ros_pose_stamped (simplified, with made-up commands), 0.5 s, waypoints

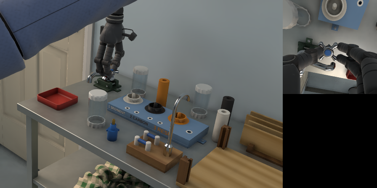R 813 -52 929, 0 0 -100, -99 -15 0, 30, tips 0 -26 176, 15 26 177, -15 27 178. Camera -182 -831 1425, 77 49 -42, 58 -81 11
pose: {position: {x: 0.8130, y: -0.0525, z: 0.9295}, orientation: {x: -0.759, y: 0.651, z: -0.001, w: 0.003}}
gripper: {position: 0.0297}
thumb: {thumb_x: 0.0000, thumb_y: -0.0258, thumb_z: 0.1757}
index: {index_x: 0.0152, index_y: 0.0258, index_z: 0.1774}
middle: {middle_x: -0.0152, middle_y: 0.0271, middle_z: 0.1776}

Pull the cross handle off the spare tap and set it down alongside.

pose: {position: {x: 0.8061, y: -0.0578, z: 0.8468}, orientation: {x: -0.696, y: 0.718, z: -0.001, w: -0.001}}
gripper: {position: 0.0147}
thumb: {thumb_x: 0.0000, thumb_y: -0.0072, thumb_z: 0.1691}
index: {index_x: 0.0152, index_y: 0.0121, index_z: 0.1733}
middle: {middle_x: -0.0152, middle_y: 0.0115, middle_z: 0.1725}
